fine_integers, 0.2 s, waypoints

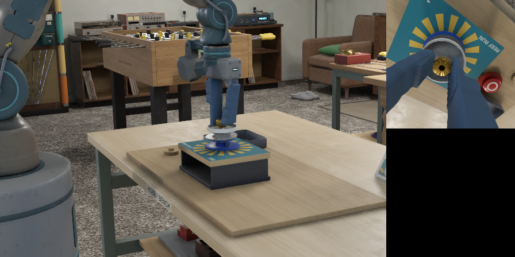R 526 0 145, -1 0 -100, -31 95 1, 24. Camera -70 -1352 460, 36 91 -22, 93 -37 -4
52621,-32,14544,4855,-30929,-83,2449

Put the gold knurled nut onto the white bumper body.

53622,-220,14344,-10392,-29585,53,0
